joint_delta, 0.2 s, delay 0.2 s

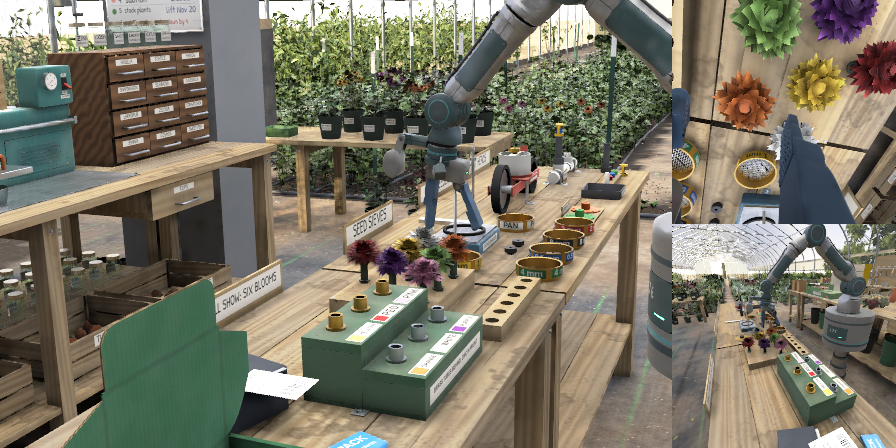R joints 33 43 96 2 33 77, 554 -328 162, 13 -6 -99, 92 -37 14, 90. Torso joints 271. Base. Camera 642 1566 613, 6 -97 -23, -100 -6 -3

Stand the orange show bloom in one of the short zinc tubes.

R501525503503473496500 B500500500
